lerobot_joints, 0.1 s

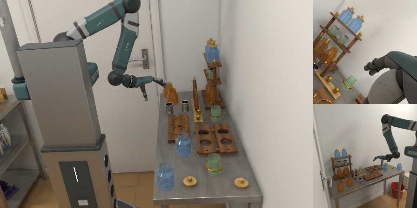R joints 67 59 146 -91 2, 229 -355 233, 21 -43 -88, 31 -82 48, 96, tips 15 -12 123, 24 105 124, 6 106 125. Torso joints 833. Base. Camera -1188 -505 847, 90 9 -43, 6 -99 -9
{"j1.pos": 67.0, "j2.pos": 59.2, "j3.pos": 145.9, "j4.pos": -90.6, "j5.pos": 2.4, "grip.pos": 100, "thumb_x.pos": 15.1, "thumb_y.pos": -12.0, "thumb_z.pos": 123.1, "index_x.pos": 24.0, "index_y.pos": 105.4, "index_z.pos": 124.3, "middle_x.pos": 6.2, "middle_y.pos": 106.3, "middle_z.pos": 125.3, "t1.pos": 832.7, "forward.pos": 0.0, "left.pos": 0.0, "turn_left.pos": 0.0}

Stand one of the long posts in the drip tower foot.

{"j1.pos": 67.0, "j2.pos": 58.4, "j3.pos": 146.4, "j4.pos": -90.4, "j5.pos": 2.4, "grip.pos": 100, "thumb_x.pos": 15.1, "thumb_y.pos": -12.0, "thumb_z.pos": 123.1, "index_x.pos": 24.1, "index_y.pos": 105.5, "index_z.pos": 124.3, "middle_x.pos": 6.1, "middle_y.pos": 106.3, "middle_z.pos": 125.3, "t1.pos": 808.1, "forward.pos": -0.2, "left.pos": 0.0, "turn_left.pos": 0.0}
